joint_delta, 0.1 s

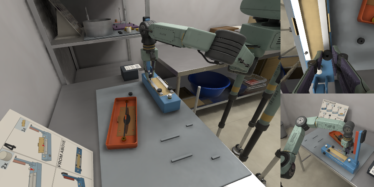R joints -47 115 82 101 64 92 -156, 699 -67 921, 0 0 -100, 98 17 0, 22. Torso joints 562. Base. Camera 749 674 1281, 2 -84 -55, -100 2 -6

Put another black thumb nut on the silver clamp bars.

R499498503505502495497478
